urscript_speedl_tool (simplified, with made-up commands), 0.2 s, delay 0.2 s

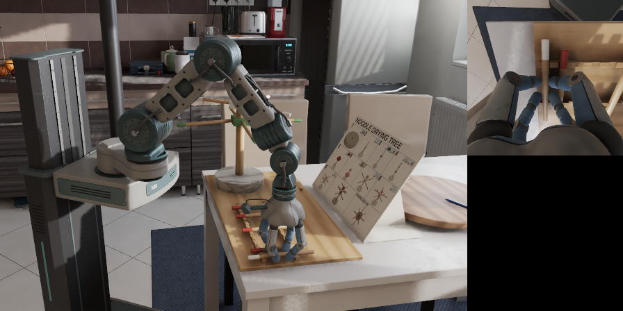R 134 652 1071, 1 100 -1, 56 0 83, 27, tips 0 -24 157, 23 0 157, 0 23 157, -23 0 157. Base. Camera 1439, 0 34 94, 100 -1 0

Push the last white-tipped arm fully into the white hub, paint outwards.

speedl(in_tool([0.000, 0.000, 0.000, 0.00, 0.00, 0.00]), a=5)
rq_move(228)
set_thumb([0.000, 0.000, 0.000])
set_index([0.000, 0.000, 0.000])
set_middle([0.000, 0.000, 0.000])
set_ring([0.000, 0.000, 0.000])
set_base([0.000, 0.000, 0.00])
